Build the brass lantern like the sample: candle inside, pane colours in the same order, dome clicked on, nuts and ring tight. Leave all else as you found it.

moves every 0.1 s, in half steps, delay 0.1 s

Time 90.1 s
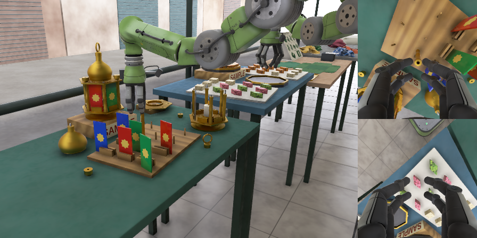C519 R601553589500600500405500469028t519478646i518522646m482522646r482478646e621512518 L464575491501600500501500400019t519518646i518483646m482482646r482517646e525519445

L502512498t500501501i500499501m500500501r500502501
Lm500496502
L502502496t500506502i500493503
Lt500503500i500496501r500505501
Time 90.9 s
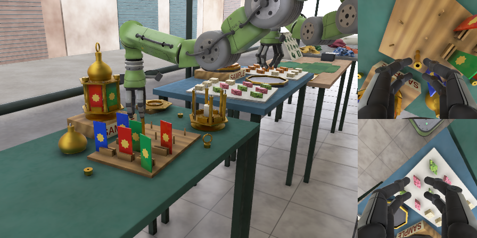C519 R601553589500600500405500469028t519478646i518522646m482522646r482478646e621512518 L464577491500600500501500400021t519519647i518482647m482482646r482518646e526519445

hold
hold
hold
Lt500499500
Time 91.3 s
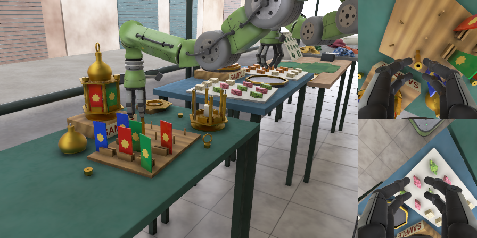C519 R601553589500600500405500469028t519478646i518522646m482522646r482478646e621512518 L464577491500600500501500400020t519518647i518482647m482482646r482518646e526519445

Lt500494500i500505500m500505500r500495500
hold
Lt500494500i500505500m500505500
Lt500494500i500505500m500505500r500495500
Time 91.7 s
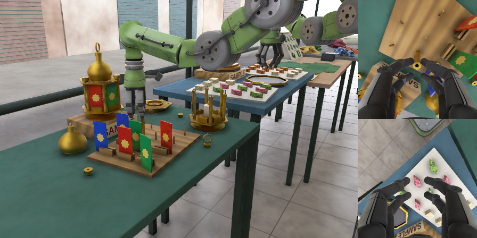C519 R601553589500600500405500469028t519478646i518522646m482522646r482478646e621512518 L464577491500600500501500400012t519513647i518485647m482486647r482515647e526519445

Lt500499500i500501500m500505500r500495500
Lm500505500r500495500
Lt500501499m500505500r500495500
Lm500505500r500495500
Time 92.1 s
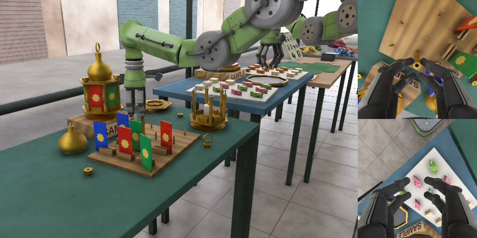C519 R601553589500600500405500469028t519478646i518522646m482522646r482478646e621512518 L464577491500600500501500400011t519513647i518485647m482491647r482510647e526519445

Lm500504500r500495500
Lt500494498i500507498m500504498r500496498
Lt500491497i500511496m500509495r500492495
Lt500490496i500513495m500511494r500490494
Li500513495
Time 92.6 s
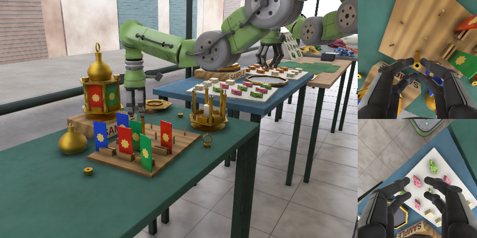C519 R601553589500600500405500469028t519478646i518522646m482522646r482478646e621512518 L464577491500600500501500400009t519512647i518486647m482494646r482507646e526519445

hold
hold
L502480498t500489496i500517493m500513494r500487494
L502456498t500482491i500527486m500523486r500477487
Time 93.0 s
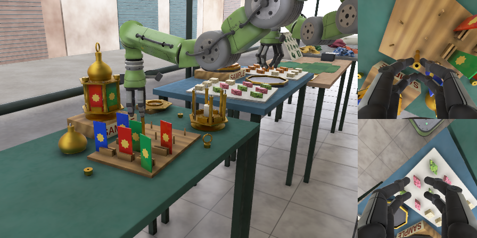C519 R601553589500600500405500469028t519478646i518522646m482522646r482478646e621512518 L464577491500600500501500400009t519511646i518486647m482495646r482506646e526519445

L500434498500496500500t500476487i500535479m500531479r500469480
L500420496500492500500
L502406496500490500500t500476487r500469480
L504400498500488500500
